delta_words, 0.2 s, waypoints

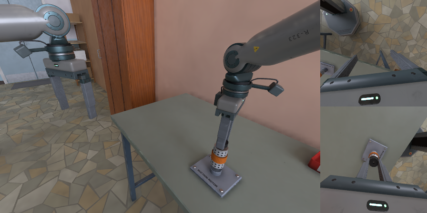R 202 316 374, 0 100 1, -61 0 -79, 32. L -278 236 439, 0 100 0, -90 0 44, 128. Camera 1330, 0 45 89, 100 0 0

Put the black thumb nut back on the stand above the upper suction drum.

R right 1 tipnear 1 ccw 25 open 15 L right 0
